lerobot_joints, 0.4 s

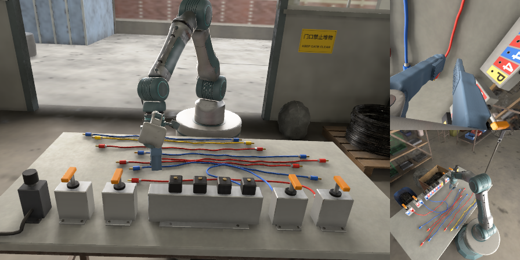R joints 24 29 100 13 39 44, 594 -206 871, 24 6 -97, 95 21 25, 22. Torso joints 62. Base. Camera 1417 -108 1369, -91 2 -40, 1 100 4
{"j1.pos": 23.5, "j2.pos": 29.3, "j3.pos": 100.4, "j4.pos": 13.5, "j5.pos": 39.2, "j6.pos": 44.2, "grip.pos": 24, "t1.pos": 62.0, "forward.pos": 0.0, "left.pos": 0.0, "turn_left.pos": 0.0}

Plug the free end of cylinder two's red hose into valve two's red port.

{"j1.pos": 29.2, "j2.pos": 31.5, "j3.pos": 100.8, "j4.pos": 14.7, "j5.pos": 34.8, "j6.pos": 46.1, "grip.pos": 24, "t1.pos": 62.0, "forward.pos": 0.2, "left.pos": 0.0, "turn_left.pos": 0.0}
